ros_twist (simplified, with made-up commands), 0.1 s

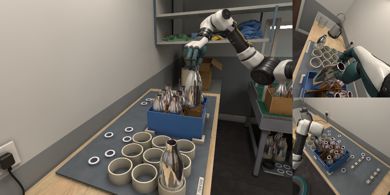R 479 -438 1248, 15 18 -97, 62 75 23, 27, tips 16 24 124, 24 66 125, 6 66 125, -10 43 56, -22 42 51. Base. Camera 607 329 1409, 11 -93 -36, -99 -9 -5

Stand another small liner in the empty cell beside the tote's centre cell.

twist: {linear: {x: -0.050, y: -0.153, z: -0.020}, angular: {x: 0.02, y: -0.02, z: 0.11}}
gripper: {position: 0.012}
thumb: {thumb_x: 0.000, thumb_y: 0.000, thumb_z: 0.000}
index: {index_x: 0.000, index_y: 0.000, index_z: 0.000}
middle: {middle_x: 0.000, middle_y: 0.000, middle_z: 0.000}
ring: {ring_x: 0.000, ring_y: 0.000, ring_z: 0.000}
little: {little_x: 0.000, little_y: 0.000, little_z: 0.000}
cmd_vel: {linear: {x: 0.000, y: 0.000}, angular: {z: 0.00}}
